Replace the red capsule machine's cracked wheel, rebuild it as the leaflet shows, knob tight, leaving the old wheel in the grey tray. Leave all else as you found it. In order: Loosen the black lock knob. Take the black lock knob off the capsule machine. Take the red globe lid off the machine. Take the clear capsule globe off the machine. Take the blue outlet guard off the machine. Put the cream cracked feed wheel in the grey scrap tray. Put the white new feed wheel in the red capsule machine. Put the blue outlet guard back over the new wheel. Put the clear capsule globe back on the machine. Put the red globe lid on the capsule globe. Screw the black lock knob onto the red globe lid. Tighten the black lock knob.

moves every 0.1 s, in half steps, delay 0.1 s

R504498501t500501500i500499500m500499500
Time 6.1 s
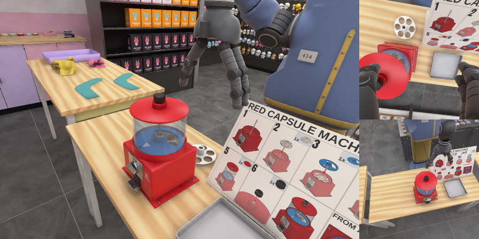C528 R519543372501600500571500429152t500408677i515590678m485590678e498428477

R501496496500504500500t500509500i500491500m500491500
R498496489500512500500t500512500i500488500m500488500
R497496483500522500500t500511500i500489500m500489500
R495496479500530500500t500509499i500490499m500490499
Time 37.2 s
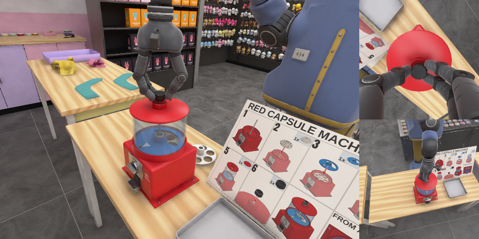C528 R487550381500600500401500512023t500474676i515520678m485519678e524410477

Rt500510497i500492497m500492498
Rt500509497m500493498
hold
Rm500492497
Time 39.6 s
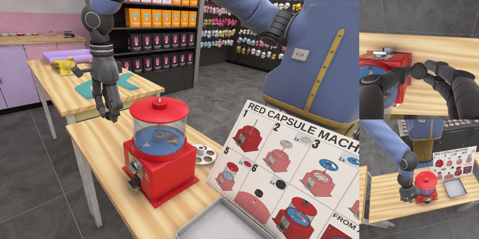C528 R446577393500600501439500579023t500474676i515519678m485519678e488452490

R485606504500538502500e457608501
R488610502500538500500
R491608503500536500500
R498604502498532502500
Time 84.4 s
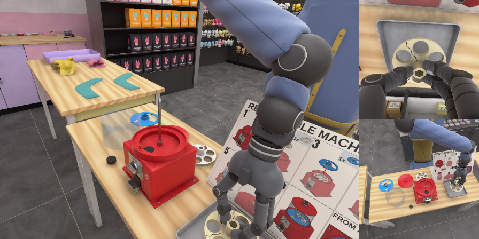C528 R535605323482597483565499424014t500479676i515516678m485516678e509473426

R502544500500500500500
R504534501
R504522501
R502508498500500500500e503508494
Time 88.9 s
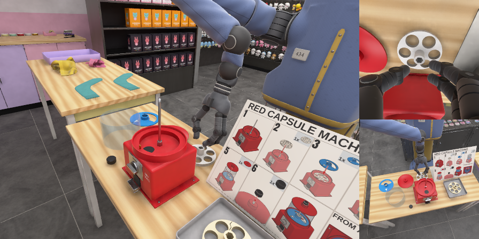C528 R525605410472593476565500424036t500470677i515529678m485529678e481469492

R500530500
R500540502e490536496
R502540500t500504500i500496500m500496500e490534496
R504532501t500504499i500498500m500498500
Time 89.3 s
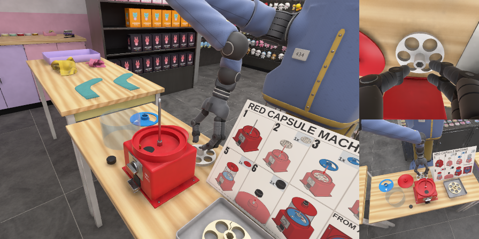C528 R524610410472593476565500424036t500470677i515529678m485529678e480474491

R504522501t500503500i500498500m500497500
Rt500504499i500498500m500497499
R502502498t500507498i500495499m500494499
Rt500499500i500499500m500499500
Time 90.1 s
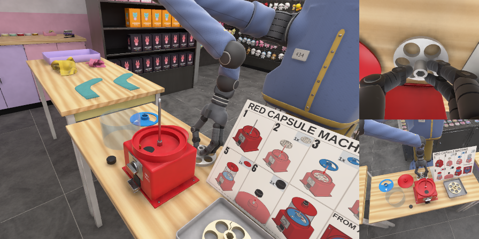C528 R525616410472593476565500424022t500477677i515523678m485522678e479478490

Rt500499500i500494500m500494500
Rt500502499i500498499m500498499
Rt500507497i500496498m500496498
Rt500513495i500494497m500494497
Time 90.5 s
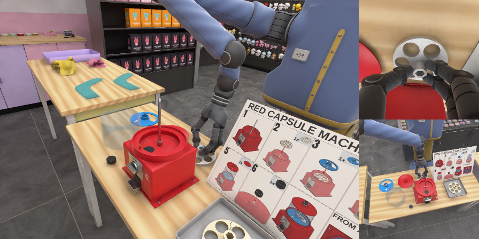C528 R525616410472593476565500424019t500477677i515519678m485518678e479478490

Rt500513495i500493497m500493497
Ri500492497m500492497
hold
Rt500511496
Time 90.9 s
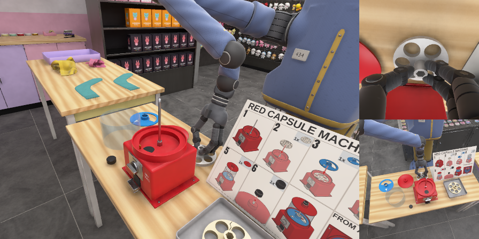C528 R525616410472593476565500424016t500480676i515519678m485518678e479478490

hold
R504486501
R504468501
R502440498500504500500
R500410498500508500500e521428520
R499392496500512500500e529410523
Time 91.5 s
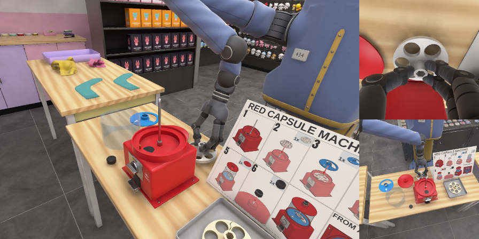C528 R524610410472593476564500423016t500480676i515519678m485518678e480473491

R495384491500516500500e532408527
R488382488500518500500e534414530
R482382485502518500500e534420530
R477388480502518500500e534430528
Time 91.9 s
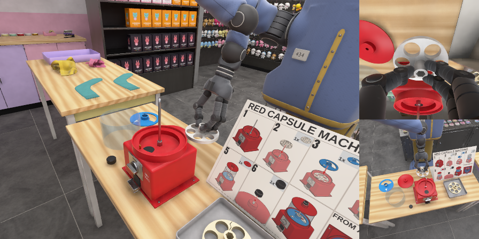C528 R523586408469593479556499417016t500480676i515519678m485518678e487454496

R472388473500520500500e534436526
R466390470500520500500e533442522
R461394465500520500500e530450515
R454400460500520500500e542438505
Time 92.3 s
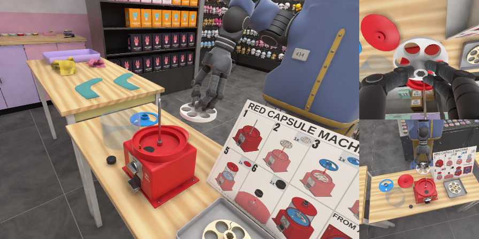C528 R516564403467593483544499410016t500480676i515519678m485518678e494439501

R446406457500518502500e556424495
R441414450500518502500e568416483
R434424445500518502500e553442474
R430442444500516502500e524478465
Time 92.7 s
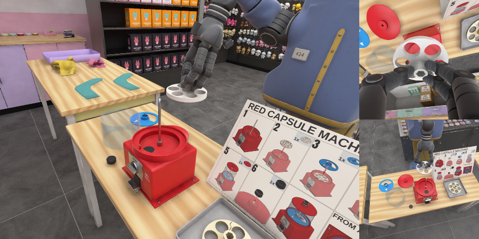C528 R505544394465593488531500405016t500480676i515519678m485518678e506423500

R428466444500514502500e503502458
R441494454500510500500e495514459
R466518470500508502500
R488522488
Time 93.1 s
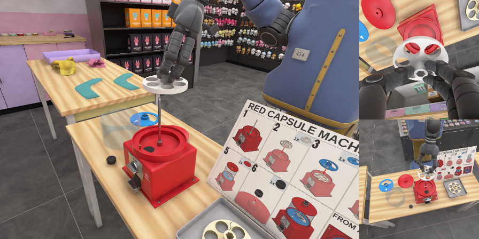C528 R490537383465593493521500402016t500480676i515519678m485518678e509421492

R501512496
hold
R504498501
hold
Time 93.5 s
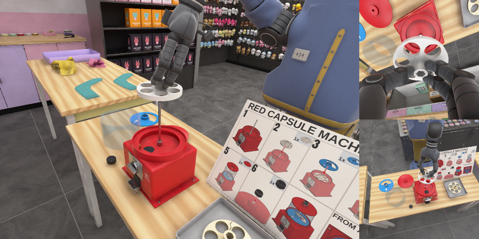C528 R488540381463593493519500402016t500480676i515519678m485518678e508423489

hold
R502508500498498500500
R502520502496496497500
R502532502
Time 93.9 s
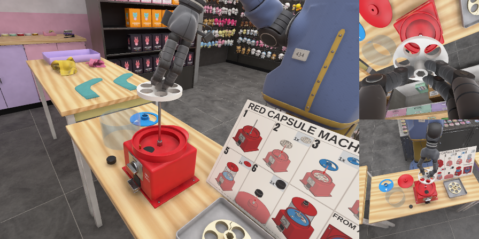C528 R488541381463593492519499402016t500480676i515519678m485518678e508423489

R502540500
R502560498e479530480
R502578498e476538476
R504594499e468552473
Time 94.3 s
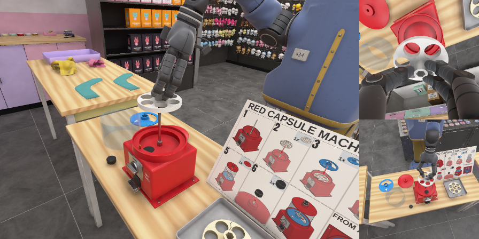C528 R487551382465593491520498402016t500480676i515519678m485518678e504428488

R504602501e464562470
R502590500e470554473
R502574500e475546478
R504552499e482536485
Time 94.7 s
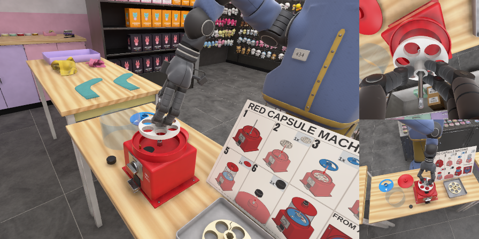C528 R487571382465593491520499402016t500480676i515519678m485518678e498438482

R504534499
R504522501
R504520501
R502520500
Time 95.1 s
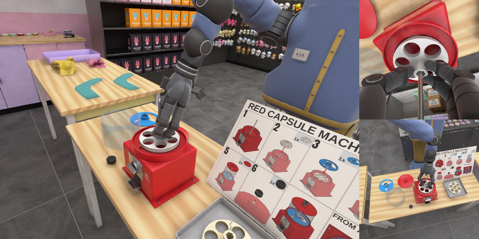C528 R488581382465593491520498402016t500480676i515519678m485518678e495444479

R502518498
R502510498
hold
hold
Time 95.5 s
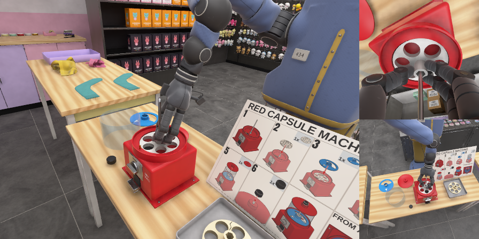C528 R487585382465593491521498402016t500480676i515519678m485518678e494447478

Rt500508498i500494498m500493498
Rt500503499i500498499m500498499
Rt500499500i500501500m500501500
Rt500498500i500502500m500502500
Rt500498500i500503500m500503500
hold
Ri500501500
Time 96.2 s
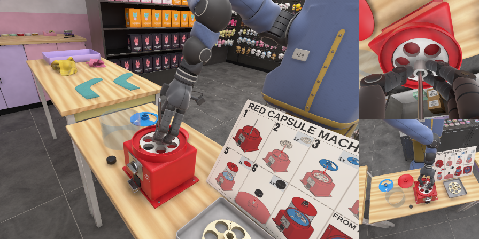C528 R487585382465593491521498402022t500477676i515522678m485520678e494447478

hold
R504494501t500496500i500503500m500504500
R504474501t500494500i500506500m500507500
R504450501e512474514
R504436501e516464517
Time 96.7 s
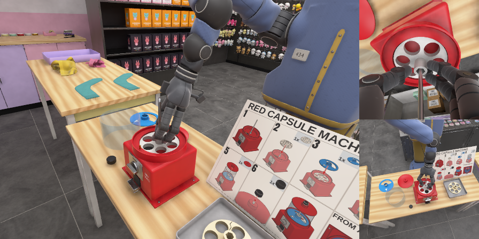C528 R487582382465593491520498402031t500473676i515526678m485526678e494446479

R510438500t500498500e516468515
R530446505
R547458510t500496500i500504500m500504500
R554470515t500495500i500505500m500505500
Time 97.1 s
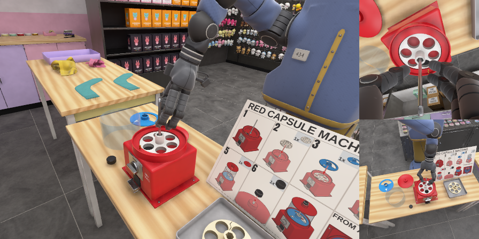C528 R491570383465593491521498402036t500470677i515528678m485528678e498438482

R551482522500496500500
R530498550502492498500e495492544
R506510578502488498500e481504578
R484520599500484498500e470520611
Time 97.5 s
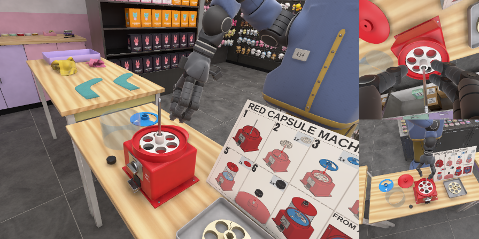C528 R499568391465593490524498403045t500466677i515533678m485533678e500434487

R473526605500480498500e467534628
R465530606503478496500e470542637
R461530603503478496500e476548638
R459532601502478498500e479552640
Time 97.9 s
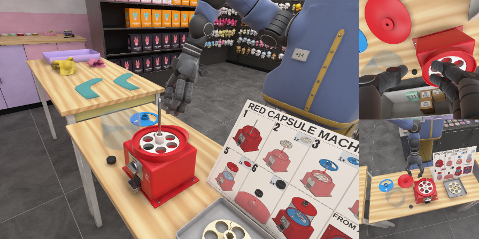C528 R492574412469594485539498408045t500465677i515533678m485533678e494439512

R459532601502476498500e489556642
R455534600504476499500
R453536600504476499500
R454536598502476498500e512572640
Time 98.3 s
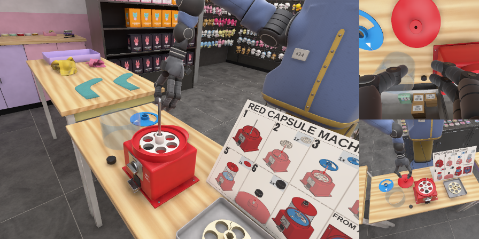C528 R483581434473595481554499416045t500465677i515533678m485533678e491450542

R454538598502476498500e520570637
R454538596502476500500e526570624
R452540594504478501500
R453544590504480499500
